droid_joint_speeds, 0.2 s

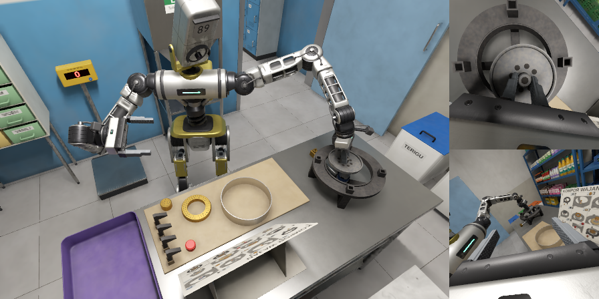R joints 45 36 -10 105 -57 80 -22, 410 -117 402, -6 99 -10, 96 3 -28, 110. L joints 21 112 -45 94 -86 55 51, 327 636 173, 19 27 -94, 82 -57 0, 25. Torso joints 470. Base. Camera 1018 111 946, -70 2 -71, 4 100 -1

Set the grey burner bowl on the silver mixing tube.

[0.00, 0.00, 0.00, 0.00, 0.00, 0.00, 0.00, 0.00, -0.04, -0.15, -0.09, -0.41, 0.05, -0.07, -0.14, 1.00, 0.000, 0.000, 0.000, 0.00]
